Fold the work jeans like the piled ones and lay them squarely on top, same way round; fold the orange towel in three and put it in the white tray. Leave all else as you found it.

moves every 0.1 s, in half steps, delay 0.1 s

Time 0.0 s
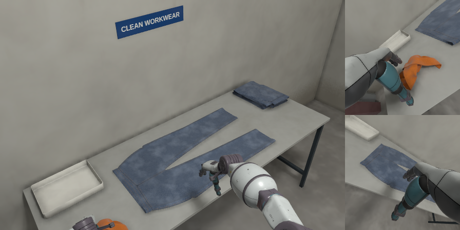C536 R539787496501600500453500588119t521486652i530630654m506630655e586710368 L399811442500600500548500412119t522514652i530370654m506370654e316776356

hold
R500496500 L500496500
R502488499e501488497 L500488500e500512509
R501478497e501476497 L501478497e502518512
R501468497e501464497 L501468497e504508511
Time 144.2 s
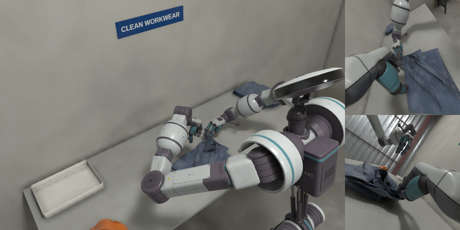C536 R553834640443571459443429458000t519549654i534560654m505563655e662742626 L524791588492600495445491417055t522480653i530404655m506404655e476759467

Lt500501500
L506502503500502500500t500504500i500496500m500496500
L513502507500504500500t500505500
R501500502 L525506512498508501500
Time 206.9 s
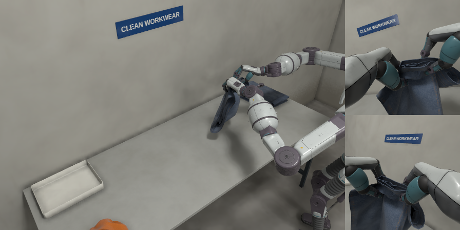C536 R605745684432573500437441551004t517538654i530560654m509565656e758734737 L590750668485574566563558449006t523464654i531436655m503439655e624758512

B502495433
B501495441
R498500496502500499500 B501496450
B501497461
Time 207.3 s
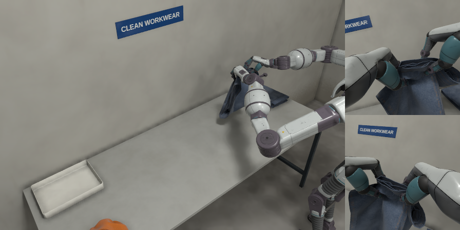C536 R628745715433573513448441562004t517538654i530560654m509565656e786733738 L610750701497574568553558438006t524464654i531436655m503439655e615758540

B501498472
R501498497 B501498483
hold
hold
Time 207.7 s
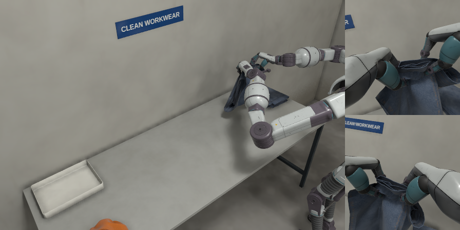C536 R638744725434573518452441565004t517538654i530560654m509565656e795733738 L620750713502574568548559435006t524464654i531436655m503439654e613758550

hold
hold
hold
hold
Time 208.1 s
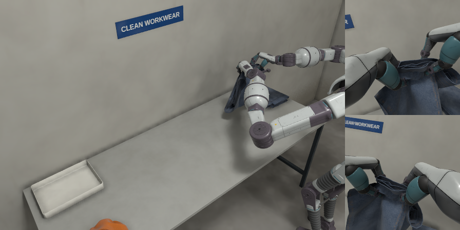C536 R638745725435573518452441565004t517538654i530560654m509565656e795733738 L620749713502573568548559435006t524464654i531436655m503439654e613758549

hold
hold
hold
L501498497
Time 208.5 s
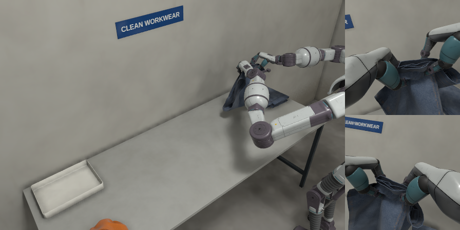C536 R638745725434573518452441565004t517538654i530560654m509565656e795733738 L620750713502574568548559435006t524464654i531436655m503439654e613758550

hold
hold
hold
hold
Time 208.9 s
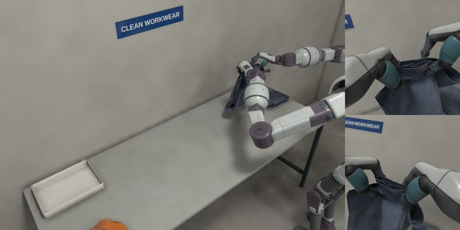C536 R638745725435573518452441565004t517538654i530560654m509565656e795733738 L620750713502574568548559435006t524464654i531436655m503439654e613758550

hold
hold
hold
hold
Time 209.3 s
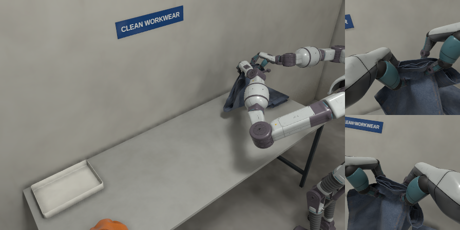C536 R638745725435573518452441565004t517538654i530560654m509565656e795733738 L620750713502574568548559435006t524464654i531436655m503439654e613758549

hold
hold
hold
hold
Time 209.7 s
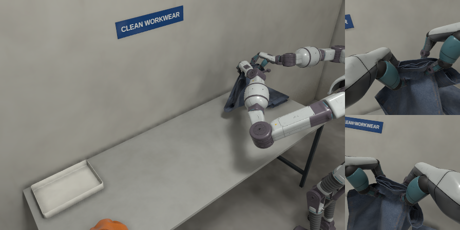C536 R638745725435573518452441565004t517538654i530560654m509565656e795733738 L620750713502574568548559435006t524464654i531436655m503439654e613758549

hold
hold
hold
hold
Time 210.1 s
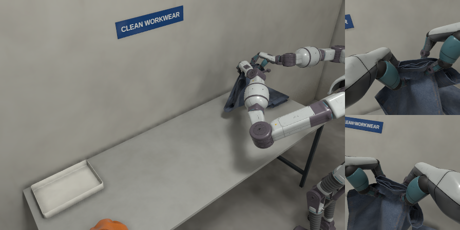C536 R638745725435573518452441565004t517538654i530560654m509565656e795733738 L620750713502574568548559435006t524464654i531436655m503439654e613758549

hold
hold
hold
hold
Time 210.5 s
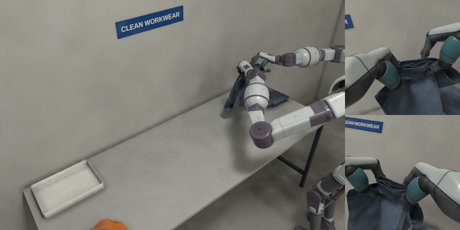C536 R638745725435573518452441565004t517538654i530560654m509565656e795733738 L620750713502574568548559435006t524464654i531436655m503439654e613758549

hold
hold
hold
hold
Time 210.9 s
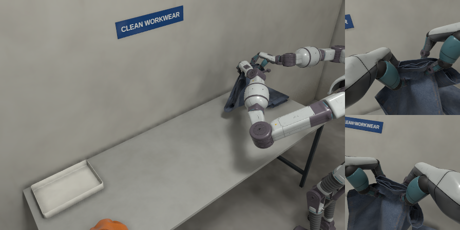C536 R638745725435573518452441565004t517538654i530560654m509565656e795733738 L620750713502574568548559435006t524464654i531436655m503439654e613758549

hold
hold
hold
hold
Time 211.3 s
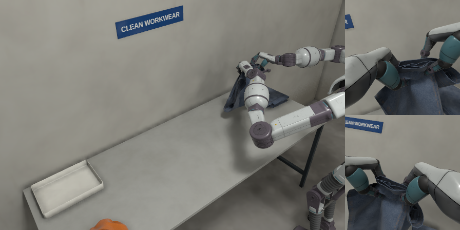C536 R638745725435573518452441565004t517538654i530560654m509565656e795733738 L620750713502574568548559435006t524464654i531436655m503439654e613758549

R503498501 L501496502
R505498504 L503496505
R506498511 L506496511
R510498518 L509498513
R512498523 L511498521
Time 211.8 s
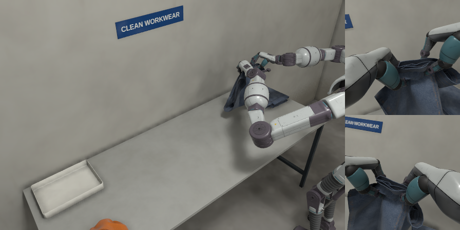C536 R639744727435573518452441565004t517538654i530560654m509565656e796733738 L620750715502574568548559435006t524464654i531436655m503439654e613759551

R515498528 L515496528
R517498536 L516496534
R520498541e531490503 L519496540
R523500547e534488504 L520498546
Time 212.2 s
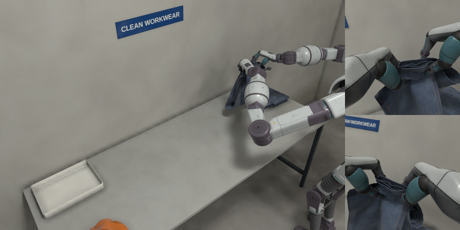C536 R642745734435574518452441565004t517538654i530560654m509565656e802732738 L624750722502574568548559435006t524464654i531436655m503439654e615762560

R524498553e538488502 L524496553
R524500557e538492502 L526498556
R526496561e538490502 L525496559
R525500562e535492501 L525500559
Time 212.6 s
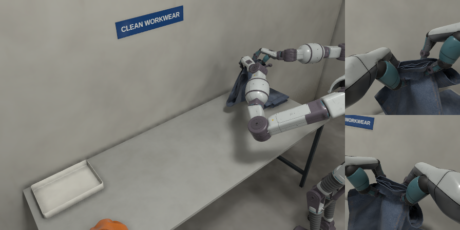C536 R647745746435574518452441565004t516538654i530560654m509565656e809730739 L629750734502574568548558435006t524464654i531436655m503439654e617765574

R525498562e532492501 L524498560
R522496561e530490500 L521494559
R524500560e527490499 L521500559
R522500561e525492500 L521500559
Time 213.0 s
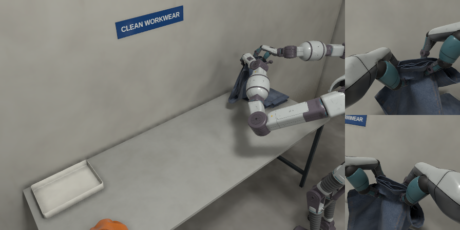C536 R652745759435574518452441565004t516538654i530560654m509565656e816728739 L633751747502574568548558434006t524464654i531436655m503439654e621767587

R520498562e522490499 L522498561
R520500562e518492499 L521500559
R519498560e516490500 L519496560
R519498560e514490501 L517498561
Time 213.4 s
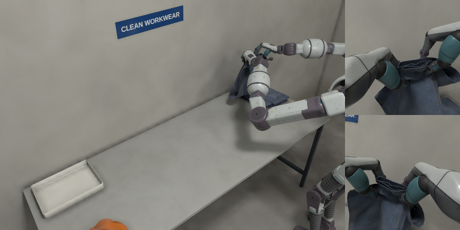C536 R655745771435574518452441565004t516538654i530560654m509565656e819727739 L637751759502574568548559435006t524464654i531436655m503439654e625767597

R518498563e512490500 L517502561
R517498564e509490500 L517498561
R516500562e504490500 L516500559
R515504560e503490501 L515504560
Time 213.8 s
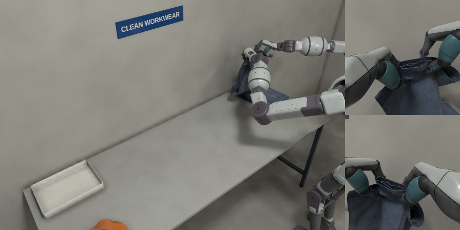C536 R659745784435574518452441565004t516538654i530560654m509565656e821724739 L640751772502574568548559435006t524464654i531436655m503439654e630766609

R515504560501502502500e501490502 L513504561
R513502561e496488502 L513502561
R511504562e494490501 L513506561
R512504564 L513506561
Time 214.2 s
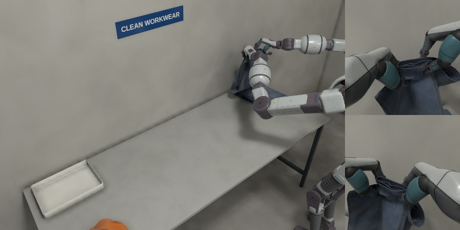C536 R662747799435573518452441565004t516538654i530560654m509565656e820721740 L643753787502574568548559434006t524464654i531436655m503439654e638763624

R511506562 L511506562502502499500
R510508561 L510508561
R508508557 L508508557
R508504553 L507508551
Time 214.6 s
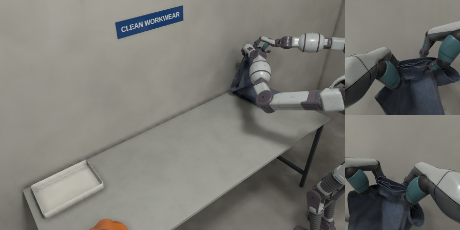C536 R664749812435573518452441565004t516538654i530560654m509565656e817718740 L645755800503574568547558434006t524464654i531436655m503439654e645760635

R507504546 L506506545
R505504538 L505502538
R504504532 L506504531
R503504526500502500500 L503504523e514484522
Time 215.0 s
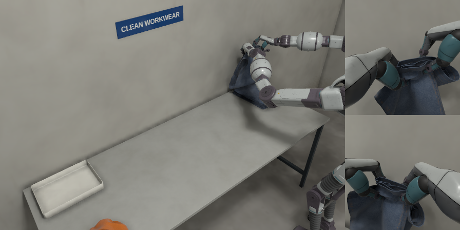C536 R665751821434573518452441565004t516538654i530560654m509565656e813715741 L646757809503573568547559434006t524464654i531436655m503439654e651757642

R502500520 L503500519
R500496513 L500496512
R501498506 L501500506
hold
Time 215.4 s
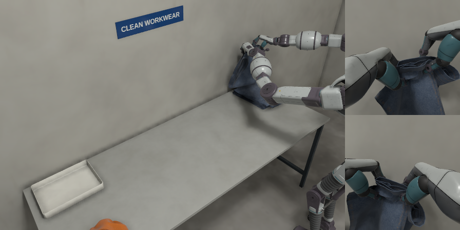C536 R665751824435573519453441566004t516538654i530560654m509565656e811713741 L646758812503573568547559434006t524464654i531436655m503439654e653754644

hold
hold
R502498499
hold
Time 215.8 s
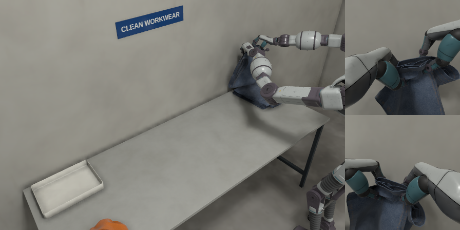C536 R665751824435573519453441566004t516538654i530560654m509565656e811713741 L646758812503573568547559434006t524464654i531436655m503439654e653754645

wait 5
R502498499 L502498499
R503502501 L503500501
R504506503 L502504504
R503510505 L502508504
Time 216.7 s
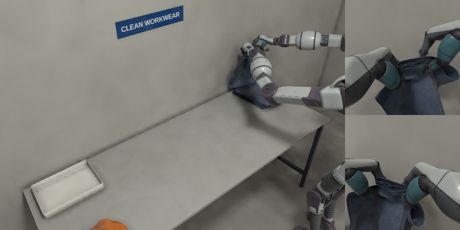C536 R665752825435573519453441566004t516538654i530560654m509565656e811714741 L647758812503573568547559434006t524464654i531436655m503439654e654754645

R503514505 L505514504
R505518504 L505518504
R506522503 L505522504
R506524503 L505522502
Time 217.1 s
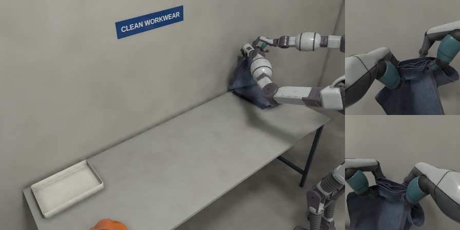C536 R666756826435574519453441566004t516538654i530560654m509565656e811717741 L647762814503573568547559434006t524464654i531436655m503439654e656756646

R510530497 L509528495
R512532489 L510532490
R516534480 L514534483
R520532473 L517532477
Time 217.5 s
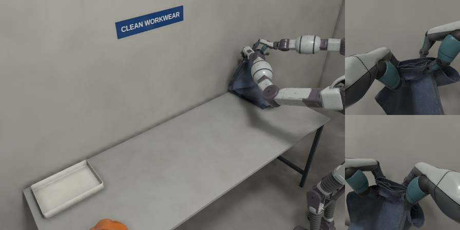C536 R668763825435574519453441566004t516538654i530560654m509565656e814724740 L649769813503573568547559434006t524464654i531436655m503439654e657761644

R524532469501498502500 L522532470
R528532464 L525532466500498500500e498542471
R527532462 L525532466e498540471
R528532464 L525532466e501538472
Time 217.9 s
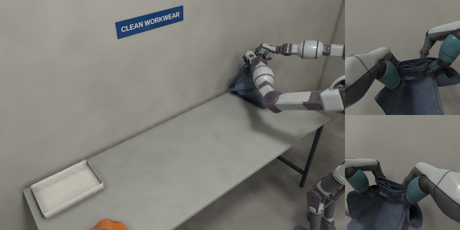C536 R673770818435573519452441565004t516538654i530560654m509565656e822734737 L654776807502573568548559435006t524464654i531436655m503439654e657770638

R527532465499498503500 L523532467e504540470
R527532465 L523532467e505538472
R528534464500498500500 L525534466e504538470
R527532465 L526534468500498500500e505536472
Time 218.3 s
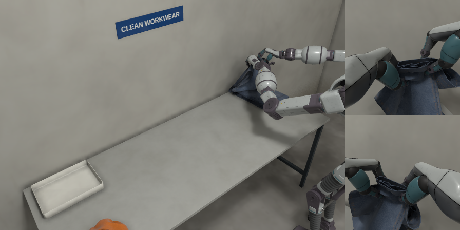C536 R678778811434573518452441565004t516538654i530560654m509565656e830743734 L659783800502573568548559435006t524464654i531436655m503439654e658779632

R527532465 L526534468
R527534467 L526534468
R527532467 L523532467
R527532465 L523532467
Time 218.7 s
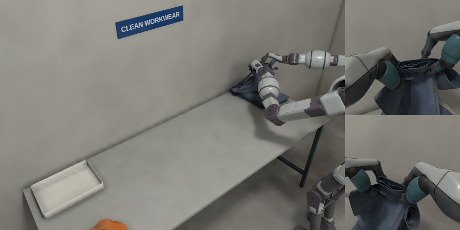C536 R684785804434573518452441565004t516538654i530560654m509565656e837750730 L664790793502573568548559435006t524464654i531436655m503439654e660786625

R527536465 L523534467
R526536468 L521536468
R526534468e528524480 L522534470
R526534468500498500500e528524480 L522534470
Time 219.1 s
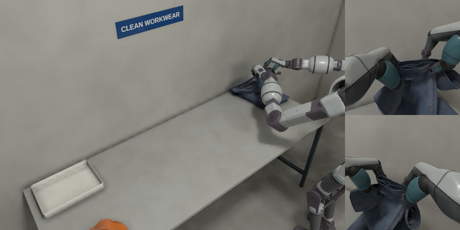C536 R689793797434573518452441565004t517538654i530560654m509565656e843757725 L669797786502573568548559435006t524464654i531436655m503439654e663794619

R526534468e526528477 L522534470
R524536469e525530475 L520536471500498500500
R521528472501498502500e523526479 L521528475
R521530475e521522480 L519528476
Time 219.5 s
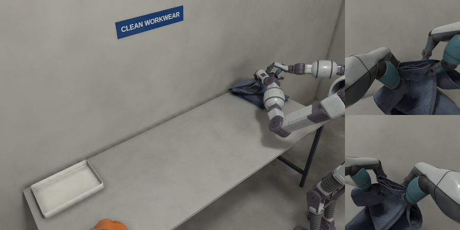C536 R694800790434573517451441565004t517538654i530560654m509565656e848763720 L674805780501573568549559436006t524464654i531436655m503439654e667800613

R518528479 L516526480
R515520481 L511518483
R514520483 L512520484e501508486
R513518486 L510518485
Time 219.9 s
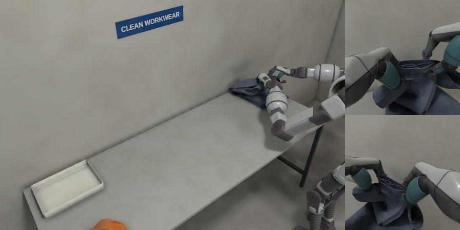C536 R697806786434573517451441564004t517538654i530560654m509565656e851768716 L677810776501573568549559436006t524464654i531436655m503439654e668803609

R510510490 L508508489
R509508491 L506510490
R505506493 L503506494
R503502496 L503504496
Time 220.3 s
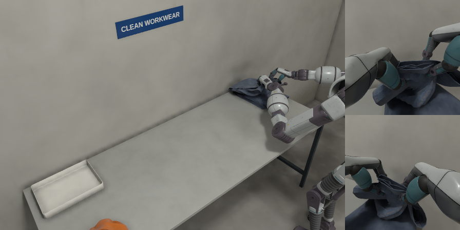C536 R699808784434573517451441564004t517538654i530560654m509565656e852769714 L679813774501573568549559436006t524464654i531436655m503439654e669805607

hold
hold
hold
R502498499
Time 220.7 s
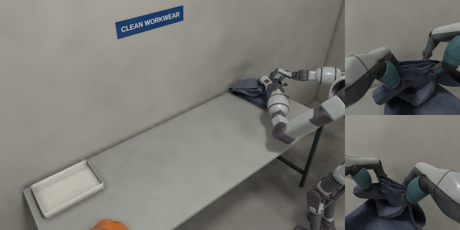C536 R699809784434573517451441564004t517538654i530560654m509565656e852770714 L679813774501573568549559436006t524464654i531436655m503439654e670805607

L499498498
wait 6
R502496499 L500496500
R500492500 L498492501
R499486503 L496486502
R499480503 L496482502
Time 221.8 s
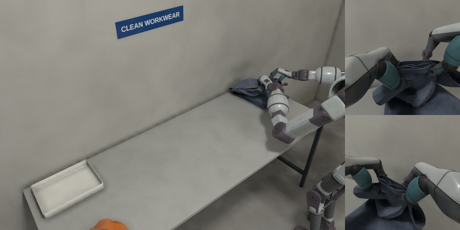C536 R699808784434573517451441564004t517538654i530560654m509565656e852769715 L679812774501573568549559436006t524464654i531436655m503439654e669804608

R498474505 L496476505
R495468507 L494472506
R494462510 L493464508
R492458511500500500500 L491460509
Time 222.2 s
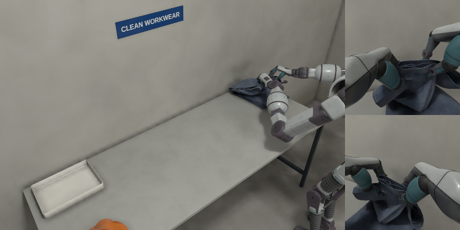C536 R698803785434573517451441564004t517538654i530560654m509565656e852766716 L678807775501573568549559436006t524464654i531436655m503439654e668803609

R490452515 L490452515e473472522
R487448518 L488450516e472468524
R485442522 L485446519500502500500e475466525
R483442523 L484446520e479466528
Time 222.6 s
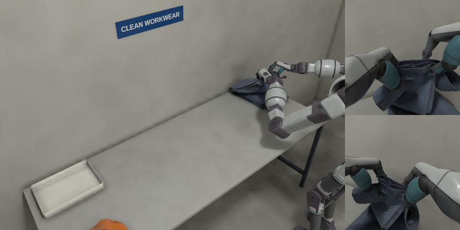C536 R694791789434573517451441564004t517538654i530560654m509565656e850757722 L675796779501573569549559436006t524464654i531436655m503439654e663796614

R481444524500502500500 L481448524
R480446527 L479450525
R477446529 L477450529
R476448531 L476450531498502501500
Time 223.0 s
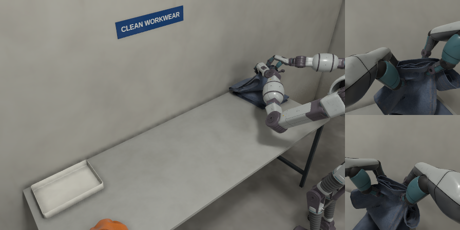C536 R690780795434573518452441565004t516538654i530560654m509565656e845750727 L670786785502573568548559436006t524464654i531436655m503439654e659790621

R475450534 L476452531
R473450535 L474452532
R473450535 L475452534e486458533
R473450535 L475452534e486456533
